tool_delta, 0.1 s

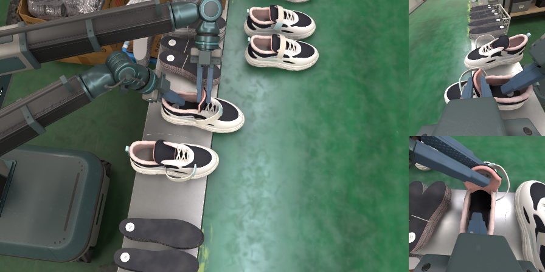R -74 1015 483, 55 84 1, -12 9 -99, 0. L -4 965 470, -6 62 -78, -99 6 12, 14. Camera 1087, 0 94 35, 100 0 0

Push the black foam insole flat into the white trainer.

R493501508491491500500 L500500500500500500496
